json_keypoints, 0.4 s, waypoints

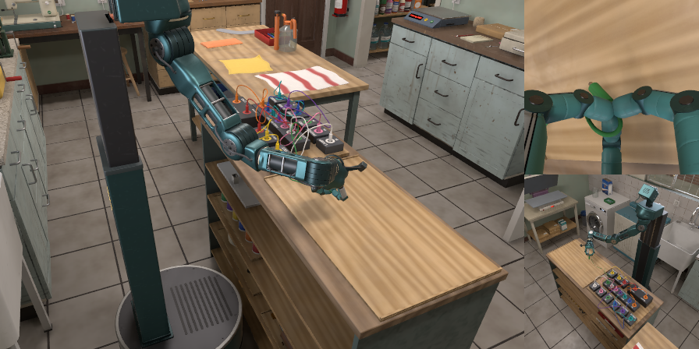R 461 -343 957, 36 31 -88, -69 -55 -47, 1, tips 0 -7 133, 8 5 136, -9 5 136. Base. Camera -179 -1237 1717, 34 77 -54, 92 -40 1
{"arm": {"points": [417.8, -379.6, 1063.0, 467.9, -337.1, 962.0, 453.6, -348.7, 952.2], "thumb": [0.0, -6.7, 133.4], "index": [8.1, 4.7, 136.0], "middle": [-8.9, 5.1, 136.0]}, "base": [0.0, 0.0, 0.000]}

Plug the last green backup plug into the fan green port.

{"arm": {"points": [426.5, -374.7, 1080.6, 475.7, -329.3, 980.5, 462.3, -340.6, 970.8], "thumb": [0.0, -0.9, 129.5], "index": [-4.4, -2.3, 126.5], "middle": [4.1, -1.9, 126.3]}}
